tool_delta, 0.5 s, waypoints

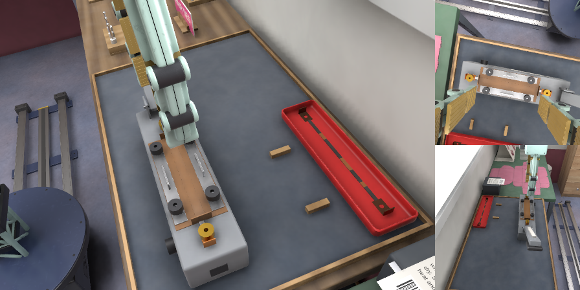R -90 245 318, 0 100 0, -39 0 92, 112. Camera 1245, -8 72 69, 99 11 0

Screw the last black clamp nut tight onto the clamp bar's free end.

R484461558500500435425
